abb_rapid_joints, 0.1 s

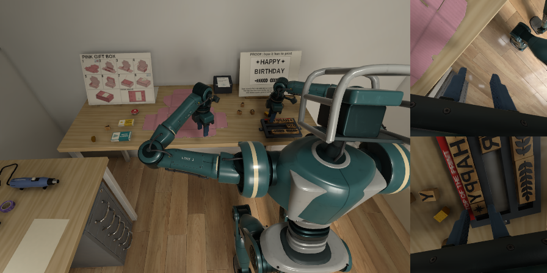R joints 99 11 -102 74 -79 83 -27, 519 -19 49, 0 1 -100, -100 5 0, 32. L joints 91 82 -70 121 -79 108 -19, 340 361 142, -1 1 -100, -86 -50 0, 42. Torso joints 271. Base. Camera -326 363 801, 69 -1 -72, -3 -100 -1
T_ROB_R: MoveAbsJ [99.0,11.3,-101.9,73.5,-78.6,82.5,-26.6], vmax, fine, tool0;
T_ROB_R: g_MoveTo 32.0;
T_ROB_L: MoveAbsJ [90.7,81.5,-69.6,121.0,-78.8,108.3,-18.5], vmax, fine, tool0;
T_ROB_L: g_MoveTo 42.0;
Set_torso [271.5];
Set_base [0.0,0.0,0.0];

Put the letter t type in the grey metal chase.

T_ROB_R: MoveAbsJ [100.2,8.5,-101.6,68.9,-76.6,84.2,-11.3], vmax, fine, tool0;
T_ROB_R: g_MoveTo 42.0;
